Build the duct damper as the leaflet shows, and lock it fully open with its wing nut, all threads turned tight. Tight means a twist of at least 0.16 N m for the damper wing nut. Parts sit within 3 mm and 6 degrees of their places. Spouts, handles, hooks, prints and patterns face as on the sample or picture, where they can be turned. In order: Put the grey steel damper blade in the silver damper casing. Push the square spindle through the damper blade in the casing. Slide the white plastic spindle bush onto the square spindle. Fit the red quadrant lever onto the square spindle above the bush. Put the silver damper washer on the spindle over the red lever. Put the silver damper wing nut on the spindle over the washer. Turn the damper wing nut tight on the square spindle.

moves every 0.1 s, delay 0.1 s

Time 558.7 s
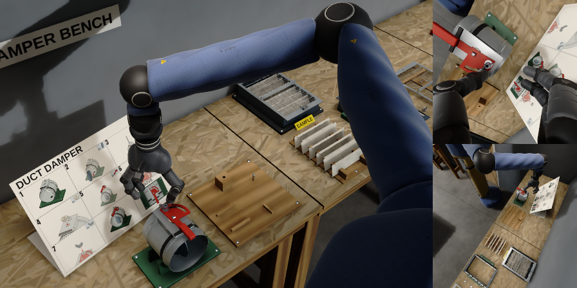C543 R458743466500600500405500532068t500455675i515546676m485546677e561622464

R499498483
R494498484
R490499486
R487499490
R485499495t500503500
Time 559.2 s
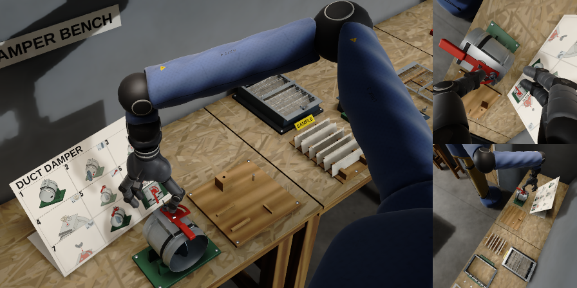C543 R457743459500600500405500532074t500449675i515546676m485546677e559621464

R485499499t500504500
R486498503t500505500
R488498507
R492498511t500505499
R497499514
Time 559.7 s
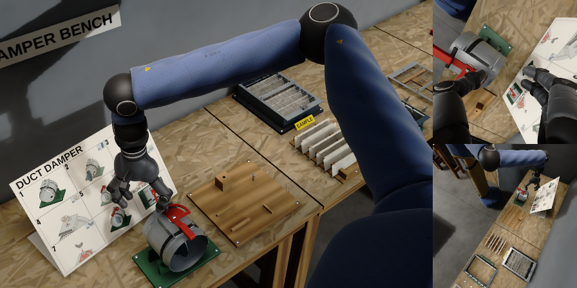C543 R450743460500600500405500532072t500451676i515546676m485546677e552622463

R502499514
R506499513t500502500e505501501
R510498510e507499501
R513498507t500499500
R515499502
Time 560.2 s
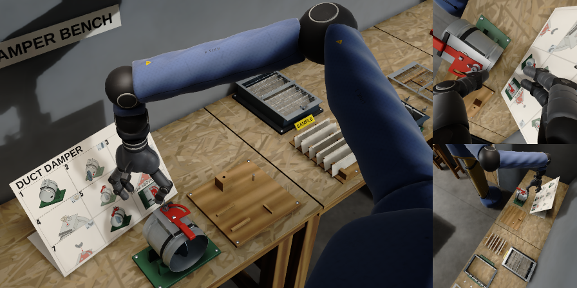C543 R451743467500600500405500532067t500457675i515546676m485546677e553621463

R515499498t500496501
R514498493t500495501
R513498489t500495501
R509499485t500495500
R505499484t500496500
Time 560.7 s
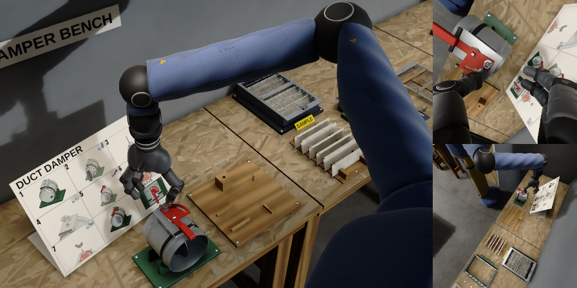C543 R458743466500600500405500532068t500455675i515546676m485546677e561622464

R499498483t500497500
R495498484e492499499
R490499486
R487499490
R485499494t500503500
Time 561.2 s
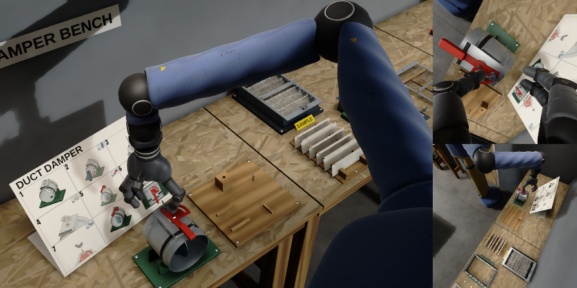C543 R458743459500600500405500532075t500449675i515546676m485546677e559621464

R484498499t500505500
R486498504t500505500
R488499508
R492499510t500501500
R496498512
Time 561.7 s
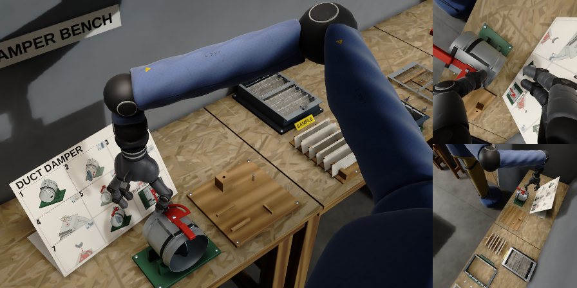C543 R450743460500600500405500532071t500453675i515546676m485546677e552622463

R500498512
R503498511
R505498507e502498500
R505498505e502498500
R503498503e503503501
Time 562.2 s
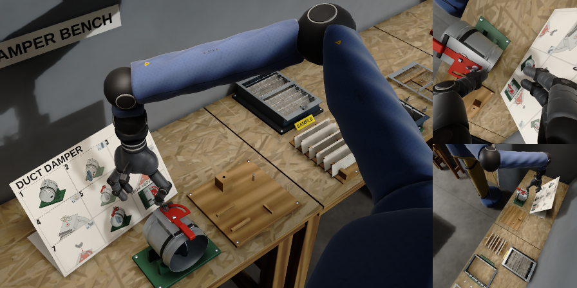C543 R450743466500600500405500532070t500454675i515546676m485546677e552622463

R502499500e502504501
hold
Rt500498500
R501499498
R503499500
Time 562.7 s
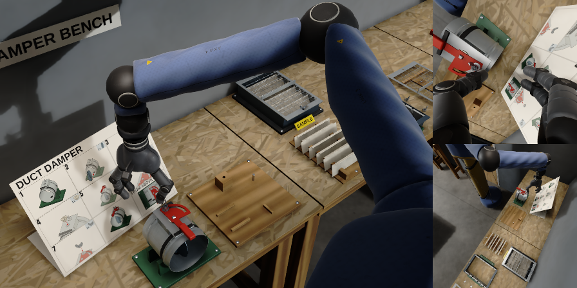C543 R451743467500600500405500532069t500454675i515546676m485546677e553621463

R506499501
R509499502t500497500
R512499501
R514499497
R515499493
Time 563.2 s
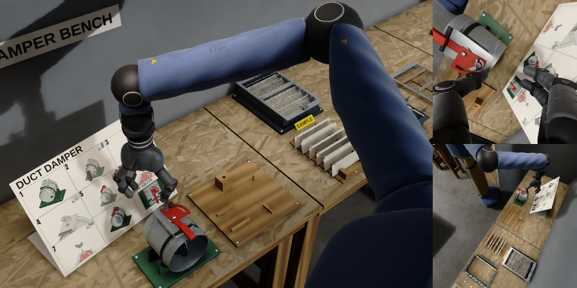C543 R454743469500600500405500532070t500454675i515546676m485546677e556622463

R513498489t500497500
R509498485
R504498483
R499499482e498500500
R494499484e492499499
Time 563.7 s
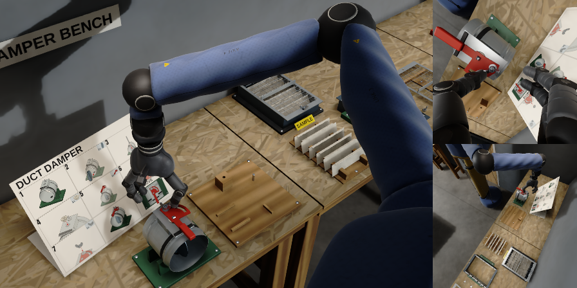C543 R460744464500600500405500532072t500451675i515546676m485546677e562622464

R490498486t500501500
R487498490t500503500
R485498494t500504500
R484499500t500505500
R485499504t500505500
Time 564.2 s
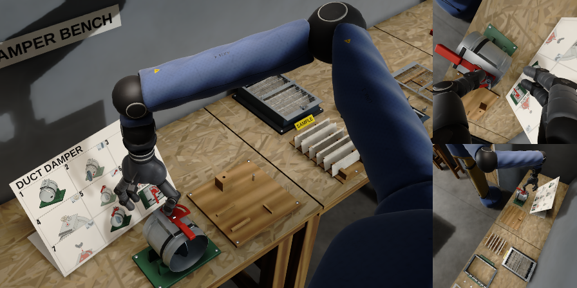C543 R454744458500600500405500532074t500449675i515546676m485546677e556622463

R488499508t500505500
R493498511t500505500
R498498514
R502498514e500500500
R507499513e506499501
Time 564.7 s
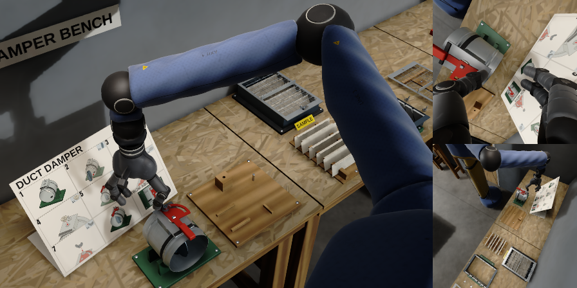C543 R449744463500600500405500532069t500455675i515546676m485546677e551622463

R511498510
R515499506t500498500
R516499502t500497500
R516499496t500496500
R514499491t500495500
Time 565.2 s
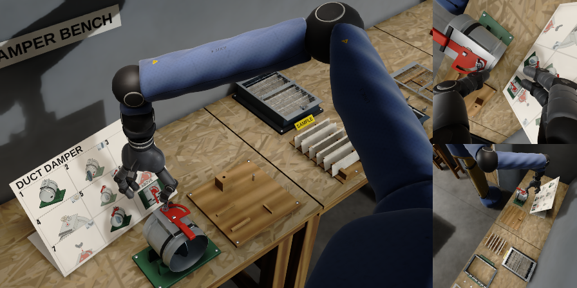C543 R455744468500600500405500532066t500457675i515546676m485546677e557622463

R511498487t500495500
R507498484t500495500
R502498483t500496500
R497499483
R492499485e491499499
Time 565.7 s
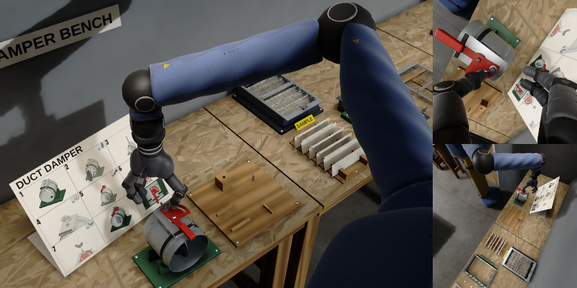C543 R459744463500600500405500532072t500451675i515546676m485546677e561622464

R489499487t500501500
R486498492t500503500
R484498496
R485498502t500505500
R486499506t500505500
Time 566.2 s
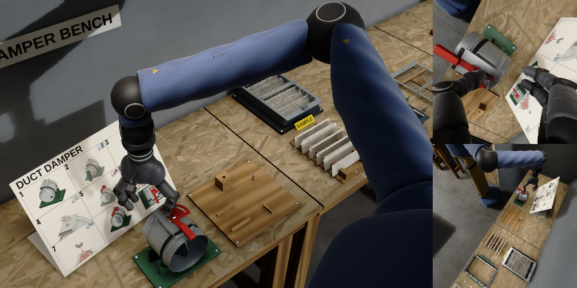C543 R454744458500600500405500532074t500449675i515546676m485546677e555622463

R490499510t500505500
R494499513t500505500
R500498514
R504498514
R509498512e507498501
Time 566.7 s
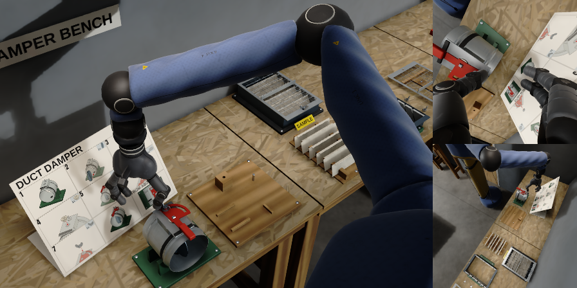C543 R449744464500600500405500532069t500455675i515546676m485546677e551622463

R513498509e512500502
R515498503t500498500e512501502
R516500498t500497500
R515499494t500496500
R514499490t500495500
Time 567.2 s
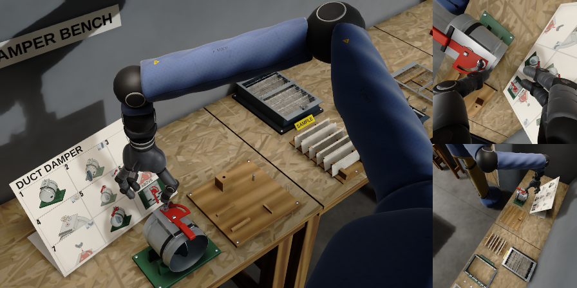C543 R455744468500600500405500532066t500457675i515546676m485546677e557622463

R510498485t500495500
R505498483t500495500
R499498483
R495499484
R492499487
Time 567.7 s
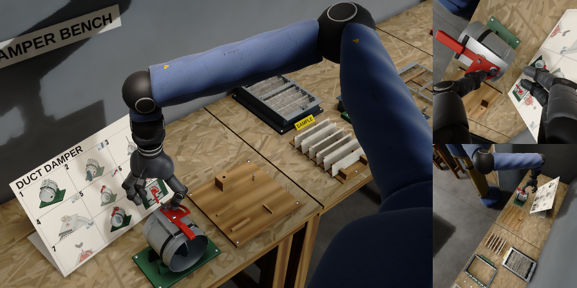C543 R459744462500600500405500532073t500451675i515546676m485546677e561622464

R490499491t500502500
R490498495
R491498497t500505500
R492498500e493499499
R492499501t500505500e493499499
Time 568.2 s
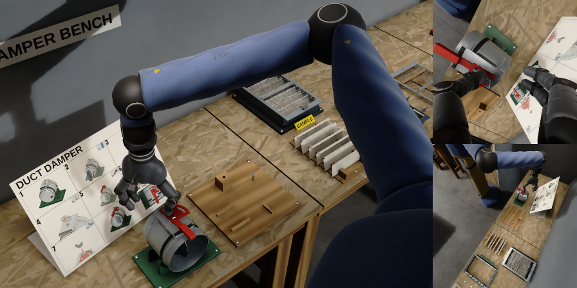C543 R455744459500600500405500532074t500449675i515546676m485546677e556622463

R493498503t500505500
R494498504t500505500
R495498505t500505500
R496499505
R498499503t500504500
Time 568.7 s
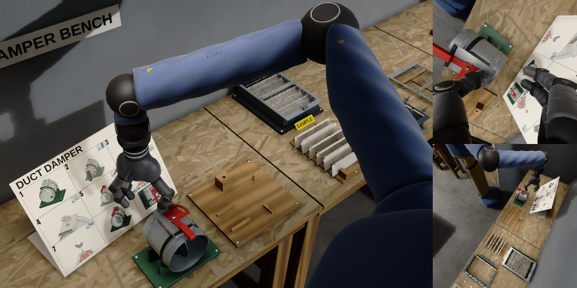C543 R451744461500600500405500532071t500453675i515546676m485546677e553622463

hold
hold
hold
Rt500500499
hold
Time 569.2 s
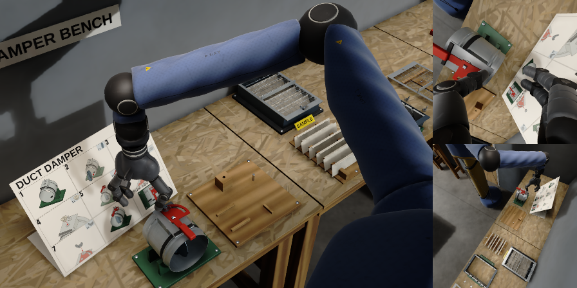C543 R451744462500600500405500532067t500456675i515546676m485546677e553622463

Rt500498500
R500498501t500498500
R500498502
R501498503t500498500
R501499503t500498500
R501499502
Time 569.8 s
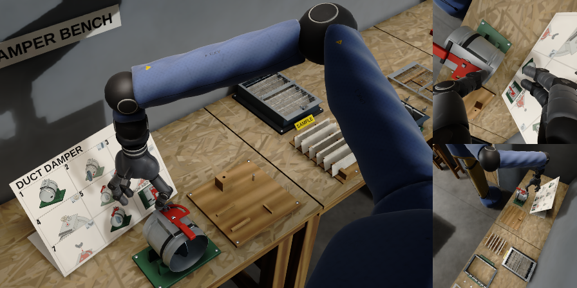C543 R451744463500600500405500532069t500454675i515546676m485546677e553622463

Rt500498500
hold
hold
R502498501t500498501
R502498502
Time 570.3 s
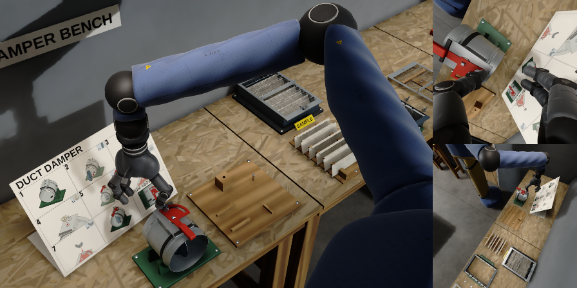C543 R451744464500600500405500533070t500454675i515546676m485546677e553622463

R503499503
hold
R502499502t500497500
hold
hold
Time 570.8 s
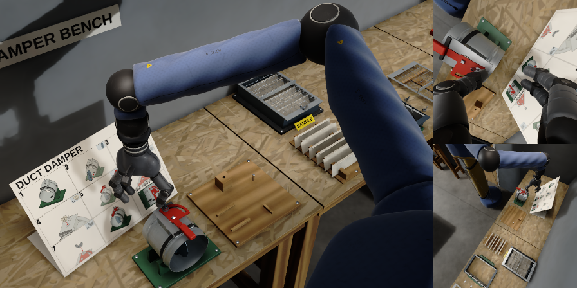C543 R451744465500600500405500533069t500454675i515546676m485546677e553622463

hold
hold
R503499500
Rt500496500
R504499501
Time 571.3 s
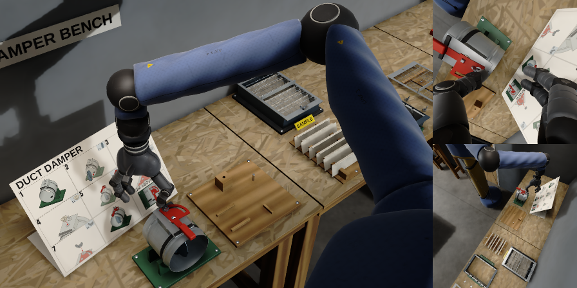C543 R451744465500600500405500533069t500454675i515546676m485546677e554622463

R504499501
hold
hold
Rt500494500
hold
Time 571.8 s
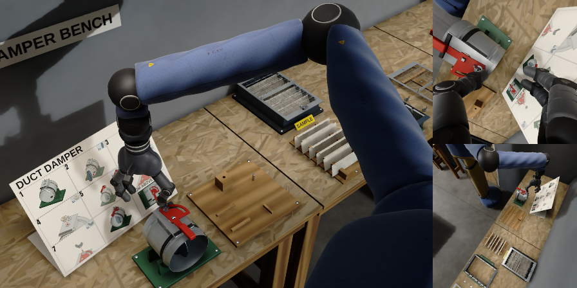C543 R452744466500600500406500533068t500455675i515546676m485546677e554622463

Rt500493501
R503499500
R504499501
R506499501t500493501
R506500500
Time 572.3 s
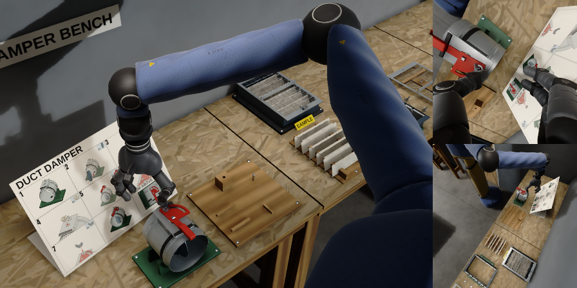C543 R452744466500600500406500533068t500455675i515546676m485546677e555622463

Rt500492501
Rt500491501
Rt500490501
Rt500489501
hold
R505500499
R506500499t500488500
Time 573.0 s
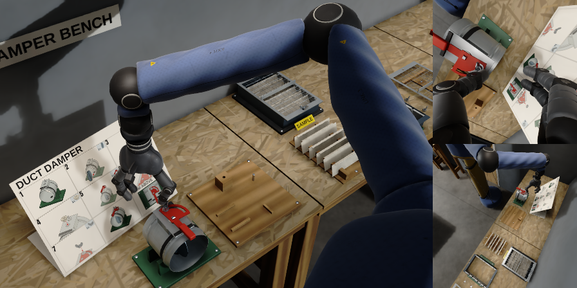C543 R453744467500600500405500533067t500456675i515546676m485546677e555622463

R507500499
R507500498t500487500
Rt500486501
hold
Rt500485501
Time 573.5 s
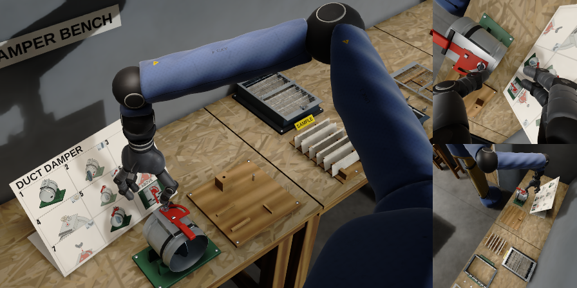C543 R454744467499600500405500532067t500457674i515546676m485546677e557622463

Rt500484501
hold
R506500497t500483501
R507500497
R507501496t500482501
R507501496
hold
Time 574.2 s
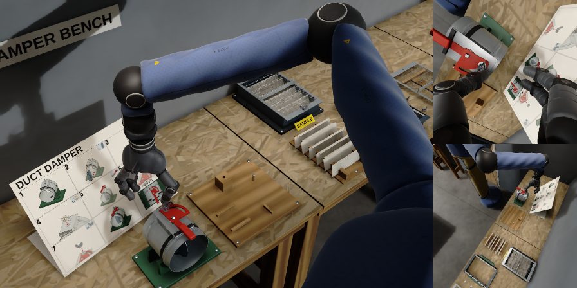C543 R454743467499600500405499532067t500456674i515546676m485546677e558622463

R506501496t500482501
Rt500481501
hold
R506501496t500480501
R507501495
R509501495
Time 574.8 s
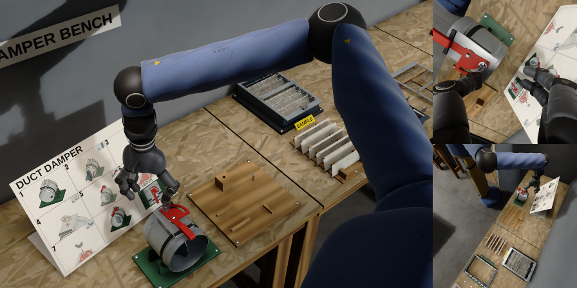C543 R455743467499600500405499532067t500457674i515546676m485546677e558622463

R509501495t500479501
R509501494500500500500t500477501
R509501494t500476501e501500500
R509501493t500474501e500501500
hold
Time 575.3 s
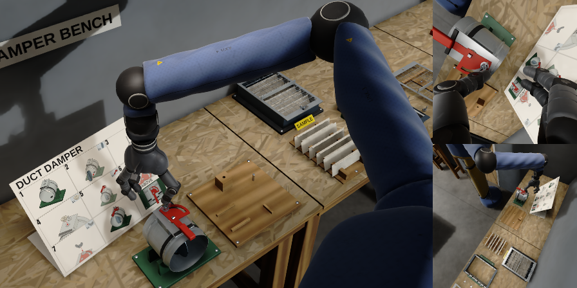C543 R456743467499600501405499532064t500460674i515546676m485546677e559621464

Rt500471500
Rt500470500
Rt500469500
R507501494t500468500
R505501496t500467499
R503501499t500467499
R501499502t500467499
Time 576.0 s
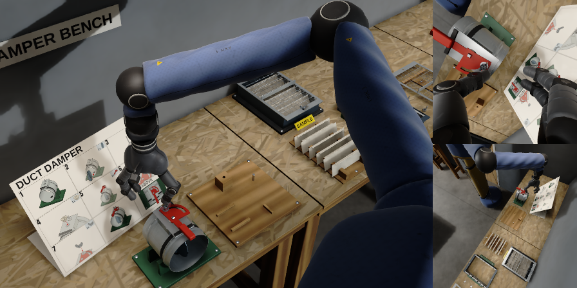C543 R455743467499600501405499532066t500458674i515546676m485546677e559621464

R500495505t500469499
R502485504
R505473499
R507462491t500503501e506484498
R509459484t500521502e509478497
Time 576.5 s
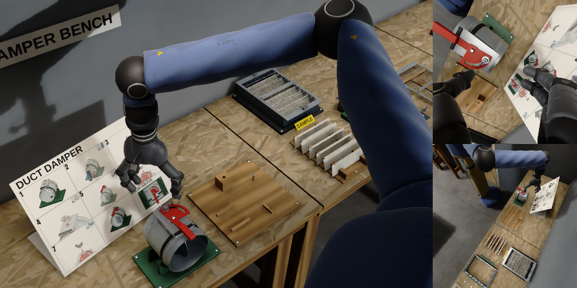C543 R456736468499600500405499532096t500427673i515546676m485546677e560619463

R510461482t500524501e510473496
R510467484t500517500e508473495
R508476489
R506485492
R503492496
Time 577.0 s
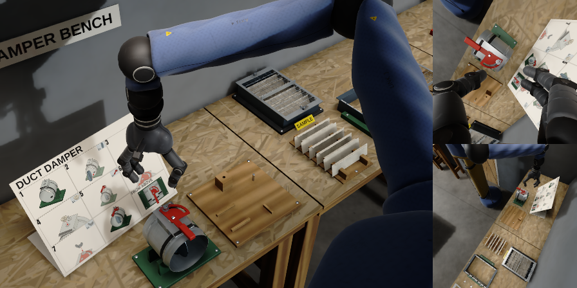C543 R460720461499600501405499532071t500452675i515546676m485546677e565607461

Rt500501500
hold
hold
hold
R501498498
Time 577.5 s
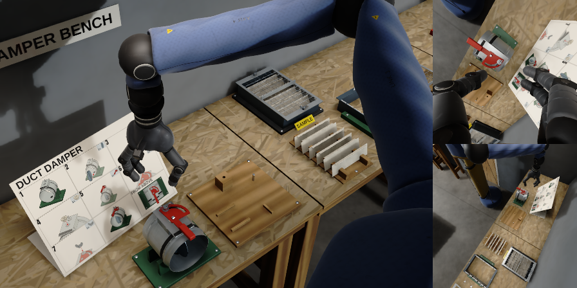C543 R461719461499600500405499532071t500453675i515546676m485546677e566606461

hold
hold
hold
hold
hold
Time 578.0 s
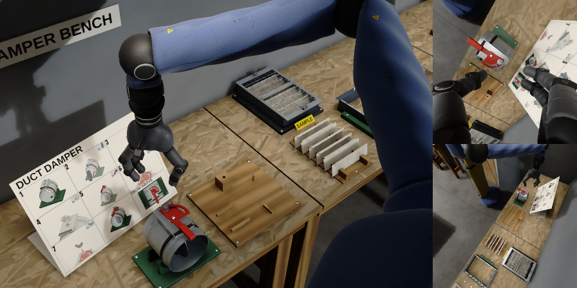C543 R461719461499600500405499532071t500453675i515546676m485546677e566606461

hold
hold
hold
hold
hold
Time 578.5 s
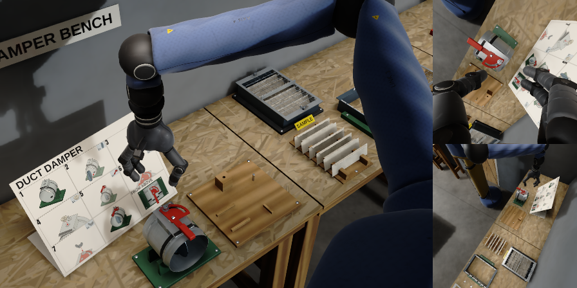C543 R461719461499600500405499532071t500453675i515546676m485546677e566606461

done
